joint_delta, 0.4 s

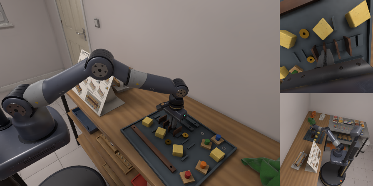R joints 37 71 36 0 73 -30, 580 -386 48, 0 0 -100, 11 99 0, 5. Torso joints 575. Base. Camera 69 -709 649, 55 61 -57, 74 -67 0

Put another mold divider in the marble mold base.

R499493499500509501495 B500500500
